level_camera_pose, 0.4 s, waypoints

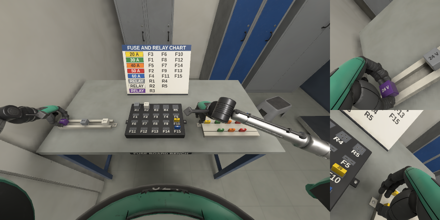R 170 466 332, 4 100 1, 0 -1 100, 18, tips 15 31 124, 24 63 125, 6 64 126, -10 41 63, -22 39 57. L -542 513 348, -1 100 0, 0 0 -100, 26, tips 15 -25 125, 24 -67 125, 6 -66 126, -10 -41 66, -22 -39 60. Base. Head 0 49. Camera 556, 0 77 64, 100 0 0
R542617333504600501500499600018t500500500i500500500m500500500r500500500l500500500 L364628337499600500500500400026t500500500i500500500m500500500r500500500l500500500 B500500500 E500500

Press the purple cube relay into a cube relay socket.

R565617329504600501500499600019i500499500m499499500r500500502l500501502 L365618337500600500500500400009t501484496i499507498m500505497r500500495l501499497
